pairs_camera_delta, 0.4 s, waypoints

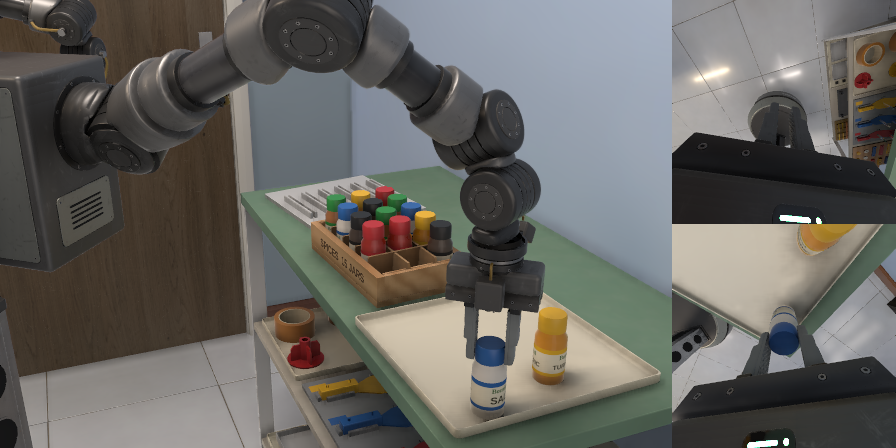R 194 159 956, 2 93 36, 93 11 -34, 36. L -516 -156 1646, 2 93 37, 99 4 -15, 16. Base. Camera 1375, -2 -93 -36

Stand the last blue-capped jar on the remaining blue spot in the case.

R: position x=-1 y=-11 z=-5 rotation rx=-0.1 ry=+0.0 rz=+0.0 grip=-5 | L: position x=+0 y=+0 z=+0 | base forward=+0 left=+0 turn_left=+0.0
